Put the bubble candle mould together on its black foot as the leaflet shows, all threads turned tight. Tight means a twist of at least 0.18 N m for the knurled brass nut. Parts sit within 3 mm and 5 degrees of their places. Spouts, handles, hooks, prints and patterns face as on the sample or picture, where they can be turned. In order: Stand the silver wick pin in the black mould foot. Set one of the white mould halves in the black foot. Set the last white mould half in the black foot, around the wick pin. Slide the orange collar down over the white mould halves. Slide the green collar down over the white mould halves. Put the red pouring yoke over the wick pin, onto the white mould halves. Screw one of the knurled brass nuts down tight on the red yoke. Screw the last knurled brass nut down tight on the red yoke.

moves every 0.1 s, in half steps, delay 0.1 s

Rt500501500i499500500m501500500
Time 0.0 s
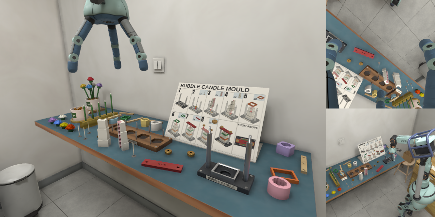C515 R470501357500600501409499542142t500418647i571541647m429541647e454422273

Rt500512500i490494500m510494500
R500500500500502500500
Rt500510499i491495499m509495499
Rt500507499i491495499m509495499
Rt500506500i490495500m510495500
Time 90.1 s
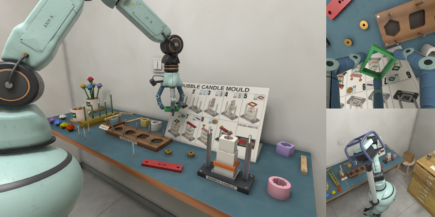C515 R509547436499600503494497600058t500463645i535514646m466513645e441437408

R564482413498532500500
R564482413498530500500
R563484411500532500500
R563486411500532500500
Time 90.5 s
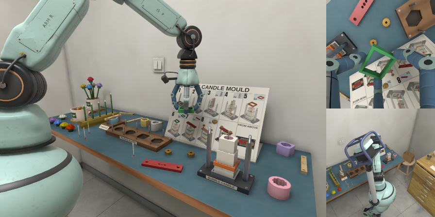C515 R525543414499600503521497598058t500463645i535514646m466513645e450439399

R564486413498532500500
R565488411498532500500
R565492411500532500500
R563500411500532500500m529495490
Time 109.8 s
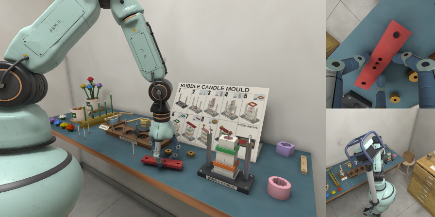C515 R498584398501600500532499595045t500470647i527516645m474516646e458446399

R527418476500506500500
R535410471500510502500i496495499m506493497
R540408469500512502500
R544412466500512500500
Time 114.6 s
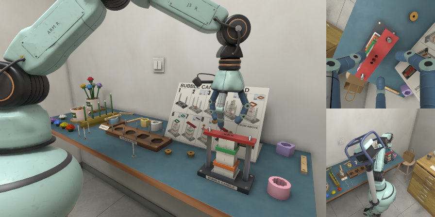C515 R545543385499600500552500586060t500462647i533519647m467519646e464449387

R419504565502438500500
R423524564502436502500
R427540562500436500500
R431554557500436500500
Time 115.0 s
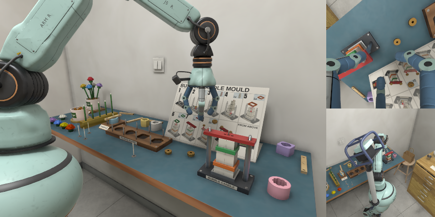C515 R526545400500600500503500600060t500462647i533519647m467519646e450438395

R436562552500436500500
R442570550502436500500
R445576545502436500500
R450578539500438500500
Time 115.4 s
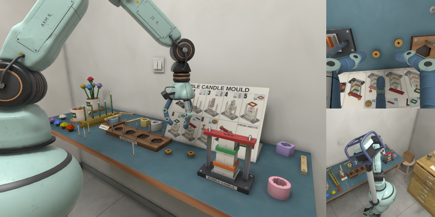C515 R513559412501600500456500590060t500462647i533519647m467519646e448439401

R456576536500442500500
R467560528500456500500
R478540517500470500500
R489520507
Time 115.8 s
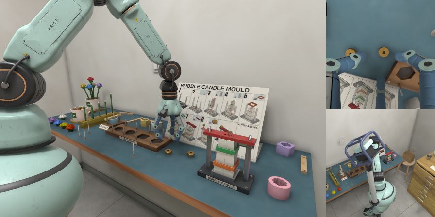C515 R505572418501600500428501569060t500462647i533519647m467519646e450442406

R496506502502496500500
hold
hold
hold
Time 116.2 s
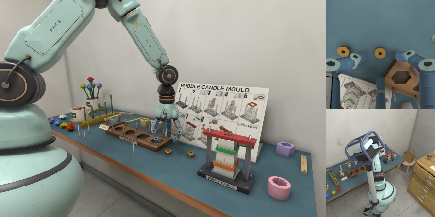C515 R503575419501600501423500564060t500462647i533519647m467519646e451443407

hold
R502522500t500505500i495497500m504498500
R502544502
R502552502t500505500i495497500m504497500
R500550500t500505500i495497500m504497500
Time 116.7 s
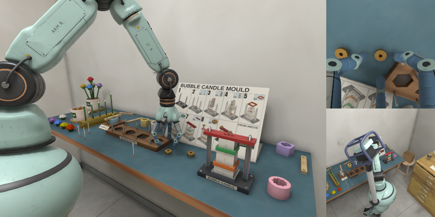C515 R504580419501600501423500564053t500466647i529517647m469518646e454446408

R500540498t500505500i495497500m504498500
R500528500t500505500i495497500m504498500
R500514500500500500500t500505500i495497500m504498500
Rt500505500i495497500m504498500
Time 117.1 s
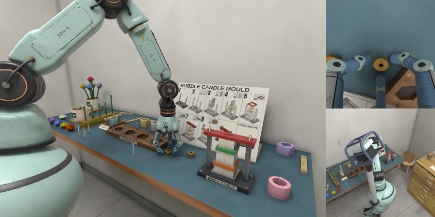C515 R504589419501600501423500564040t500473647i523513647m474515646e459452410

Rt500505500i495497500m504498500
Rt500505500i495497500m504498500
Rt500505500i495497499m504498500
Rt500501500i499499499m504498500
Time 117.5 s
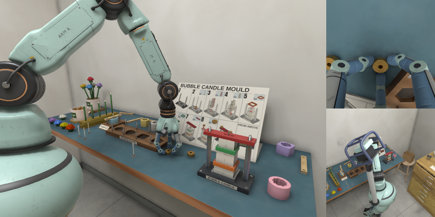C515 R504589419501600501423500564029t500478647i518511647m478513646e459452410

Rm504497500
Rt500502499i498498499m500499500
Rt500508497i491495496m505496497
Rt500512495i485492493m511494494
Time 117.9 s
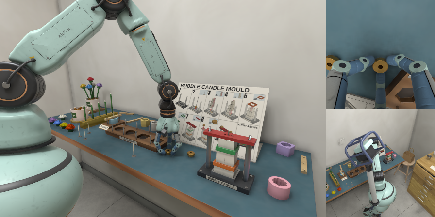C515 R504589419501600501423500564026t500479647i518510647m481511647e459452410

hold
Ri487491494m511494495
Ri488491494
hold
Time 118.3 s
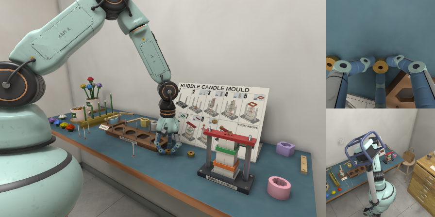C515 R504589419501600500423500564024t500481646i516511646m482511646e459452410

R500498500
R500480500
R502460498
R514442486500494500500
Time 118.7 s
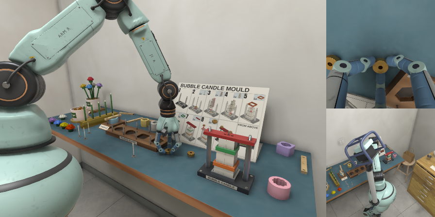C515 R504586419501600501423500564024t500481646i516510647m482511646e457449409

R529430474500490500500
R544424462500482500500t500511495i486490492m513494494
R553420453498476500500t500513495i484489491m515493493
R556418449498474500500t500514494i483488490m516492492
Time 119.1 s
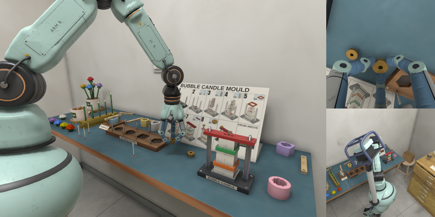C515 R509573414501600501419500558024t500481646i516510647m482511646e453444404

R556420449500474502500m516491492
R558424446500472500500
R559428444500472500500
R563440442498474500500
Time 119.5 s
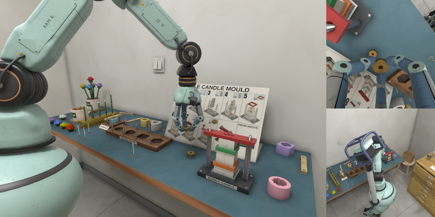C515 R523554401501600501407500537023t500481646i516510647m483511646e453440394

R565456439498476500500
R556474449500482500500
R540490465500488500500
R520496481
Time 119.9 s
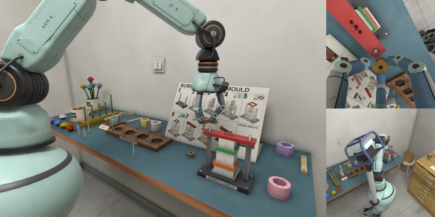C515 R536545389500600501403500522023t500481646i517510647m483511646e458444389

R505500495500498498500
hold
hold
R498506500
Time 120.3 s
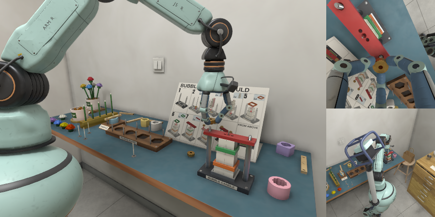C515 R537545388501600500402501521023t500481646i517510647m483511646e459444389

R498514500
R498516502
R500516502
R500514500
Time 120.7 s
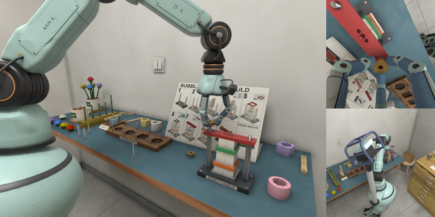C515 R537547388501600500402501521023t500481646i517510647m483511646e459445389

R500512498500502500500
R498508500500520500500t500512495i485489492m512492494
R498504500500544500500t500510496i488490493m509494495
R498500500500574500500i487490493m510493495
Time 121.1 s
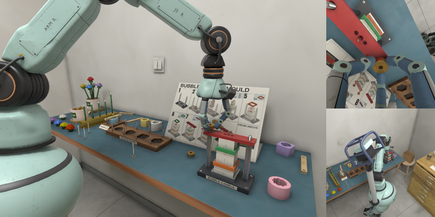C515 R537550388501600500404501527023t500481646i517510647m483511646e460445389

R498500500500600500500i487491493
R498500500500610500500t500512494i485491492m511492494
R498500500500610500500t500513494i484490491m513491493
R498500500500586500500t500515493i482489490m515490492
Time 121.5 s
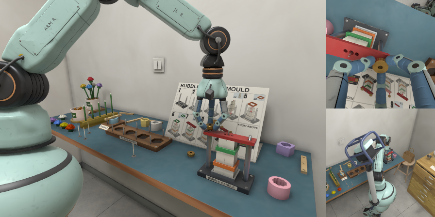C515 R537550388501600500442500581024t500480647i517509646m482511646e460445389

R500500500500560502500
R500500500500532502500t501512495i485491492m512491494
Rt501510496i488492494m509492496
Rm509492495
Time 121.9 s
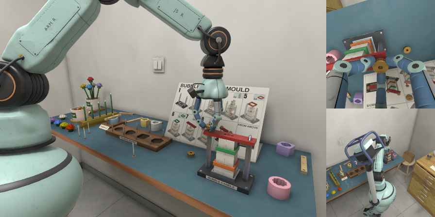C515 R537550388500600500485500599023t500481646i516509646m483512646e460445389

hold
R500500502t500508496i490494495m507494496
R508500517t500503499i497498499m503498499
R516500530t500499500i501501500m499501500
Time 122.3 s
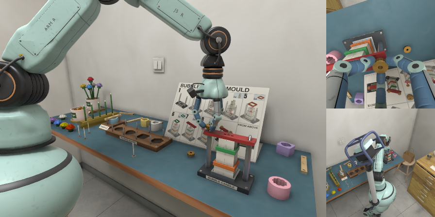C515 R537550388500600500485500599024t500479647i517509647m482511646e461446390

R503500524t500499500i502503500m496503501
R483502508t500500498i503504499m493504501
R467502508t500499498i508505500m493504501
R466502520t500501497
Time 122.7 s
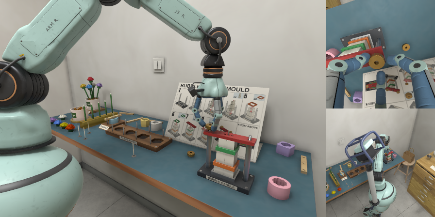C515 R537550391500600500485500599035t500470649i519511647m480512646e460445391

R478500533i504503500
R491502539t500505497
R509500541t500508497m499500500
R529500539t500509498
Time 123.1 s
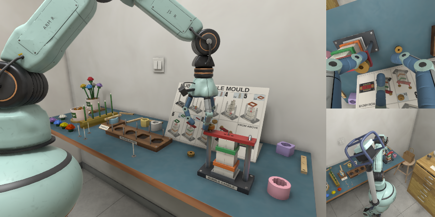C515 R531550397500600500486500599045t500466646i525515646m475515647e457444394

R546498516t500506499
R543502491
R527500472t500498501
R511500462t500496502
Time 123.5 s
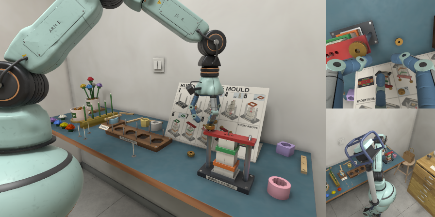C515 R539550399500600500485500599039t500476644i525515646m475515647e462448393

R495502460t500493503
R479502462t500488504
R462502473500502500500t500487504
R450502490t500491503
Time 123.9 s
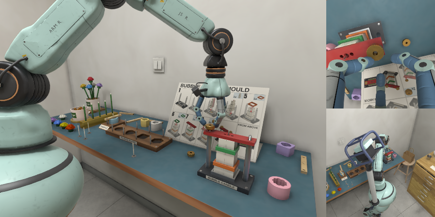C515 R541550393501600500484500599040t500474645i525515646m475515647e462447391

R463498513t500497501
R479500529t500502500
R490502535t500505499
R501500540t500508498
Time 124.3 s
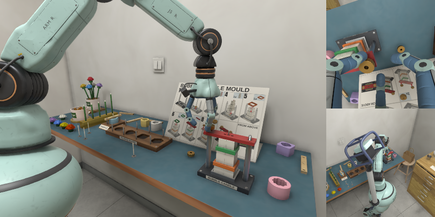C515 R532550395501600500486500599048t500462649i525515646m475515647e457443393

R523500537t500511497
R546500526t500511497
R550500498
R533502474
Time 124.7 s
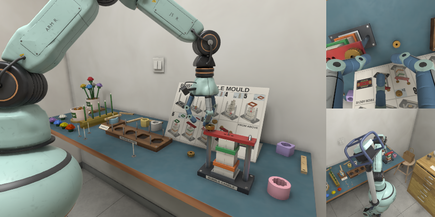C515 R537550401501600500486500599040t500474645i525515646m475515647e461447394

R514500464t500497501
R501500462t500493502
R485502462t500489504
R467502466t500486504
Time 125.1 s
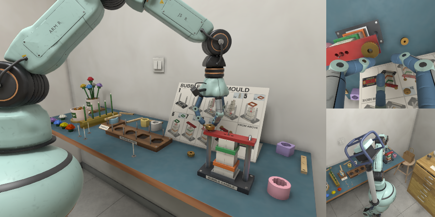C515 R541550395501600500485500599036t500480643i525515646m475515647e462447391

R451502482t500486504
R455498508t500495501
R473500526t500499500
R488502532t500503499
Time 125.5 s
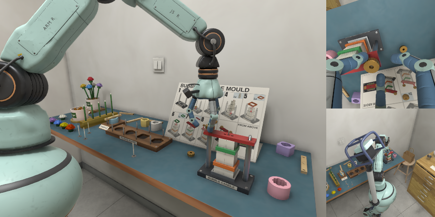C515 R533550393501600500486500599047t500464648i525515646m475515647e457443392

R503502538t500506499
R515500540t500510498
R538500529t500511498
R555500507t500508498
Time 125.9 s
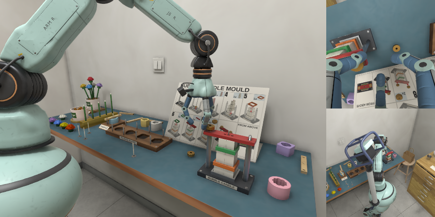C515 R532551400500600500487500599043t500470647i525515646m475515647e458445395

R542502481
R520502463t500499501
R503500459t500496501
R489502461t500491503
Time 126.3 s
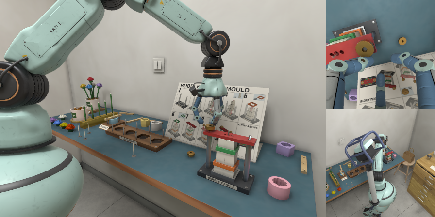C515 R540551398501600500486500599037t500480644i525515646m475515647e462448393

R473502465t500486504
R457500475t500484505
R443502493t500483505
R458500517
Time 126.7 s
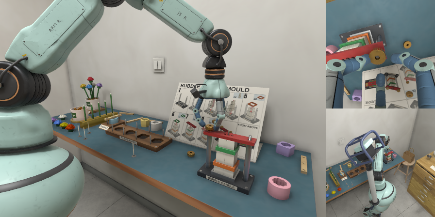C515 R536551391501600500485500599045t500466648i525515646m475515647e459444391

R482500533t500499500
R497502537t500504499
R513500537t500508498
R533500536t500513498
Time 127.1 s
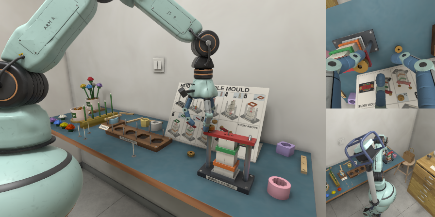C515 R531551397500600500486500599050t500460648i525515646m475515647e457444394

R550500516t500513497
R555500487
R530502466
R509500461t500498501
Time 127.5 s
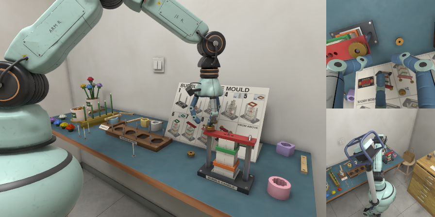C515 R539551400500600500486500599039t500476645i525515646m475515647e461448394

R491500463t500494502
R475502465t500489504
R461502475t500487504
R448502486t500488503
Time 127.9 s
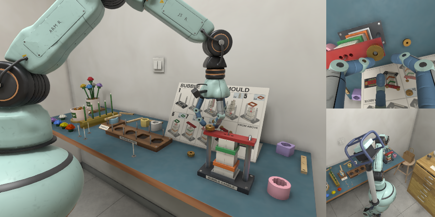C515 R541551393502600500485500599038t500478644i525515646m475515647e462447391

R480498488
R514500480t500501500
R520502481t500503499
Rt500504499
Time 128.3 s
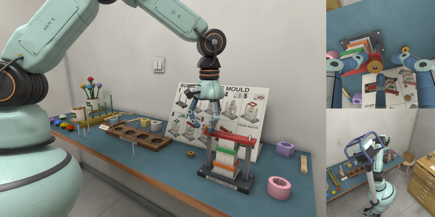C515 R536551389501600500485500599046t500466647i525515646m475515647e460445390

hold
hold
R502500502500502500500t500505500i496498500m504497500
R502500502500504500500
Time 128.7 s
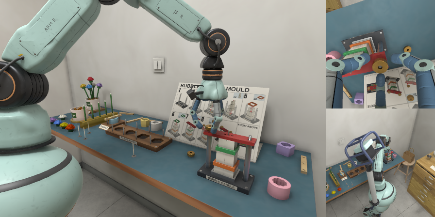C515 R537551388501600500486500599043t500470647i525515646m475515647e461446389

Rt500505500i496498500m504497500
R500500502500502500500t500505500i496497500m505498500
R500500500500504500500t500505500i496497500m505498500
R500500500500506500500t500505500i496497500m505498500
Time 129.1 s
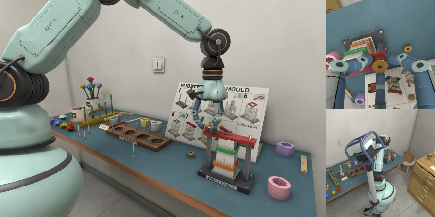C515 R537551389501600500488500599032t500476647i521512646m479512647e461446389

R500500500500520500500t500499500i496498500m504497500
R500500500500540500500t500501499i499500499m501499499
R500500500500566500500t500507497i493496496m507495496
R500500500500586500500t500513495i487493493m513492493
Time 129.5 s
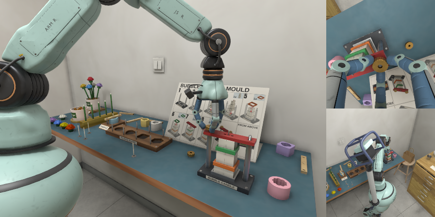C515 R537551389501600500510500599026t500477647i518510647m483510647e461446389

R500500500500594500500t500516493i483490491m517489490
R500500500500596500500
R500498502500596500500
R500498502500596500500m516490491
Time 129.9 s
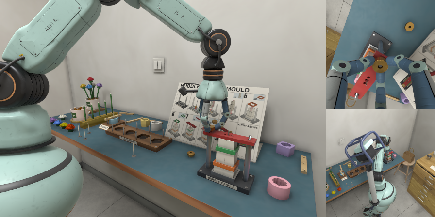C515 R537551388501600500572500570023t500480646i517510646m484510646e461446389

R498498500500596500500i485490492
R498498502500596500500
R498498502500596500500
R498498502500590500500
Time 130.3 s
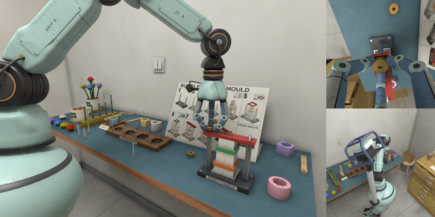C515 R537551388500600500600500505023t500480646i516510646m484510646e461446389

R500498502500556500500
R500498502500520500500
hold
hold
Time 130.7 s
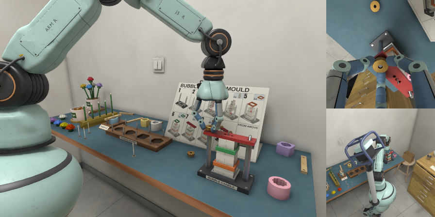C515 R537551388500600500596500471023t500480646i517510646m484510646e461446389

R500498502502514498500
R500498502500536498500
R501498504500564500500
R501498504500588500500
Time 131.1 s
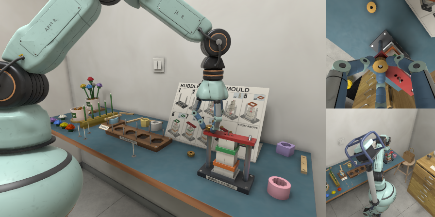C515 R537551388501600500589499454023t500480646i517510646m484510646e461446389

R500498502500602500500t500514494m516488491
R500498502500604500500
R500498502500606500500
R500498502500598498500i483493491m513483490
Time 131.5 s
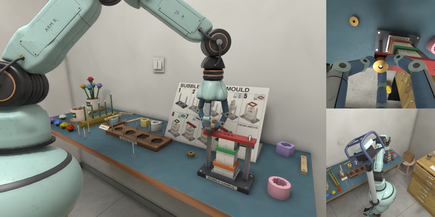C515 R537551388500600500534500406023t500480646i518507646m486514646e461446389

R500498502500560498500i481496491m511481490
R500498502500522500500i481497491m510480490
hold
Ri480498491m509479490
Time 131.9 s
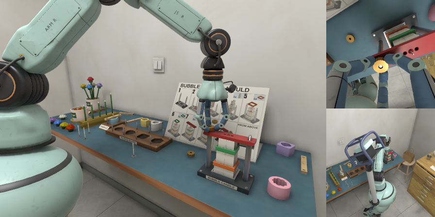C515 R537551388500600500498500400023t500481646i519506646m487514646e461446389

R500496502t500510496i485499494m510486493
R500480502t500503498i495500498m503495498
R504464503t500499500i501500500m499500500
R516456514500496498500t500497500i503501500m498501500
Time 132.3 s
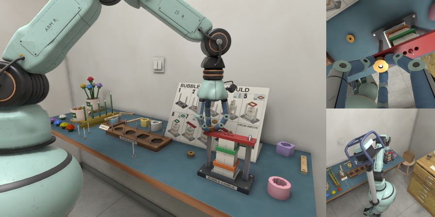C515 R537549389500600500497500400023t500481646i518507646m486515647e460445389

R534464528500484500500t500491501i508504501m492504500
R556474547500460502500t500483501i514511501m483507501
R572482561500438500500i512510501m484505501
R574496571500426500500t500491500i508508500m489502500
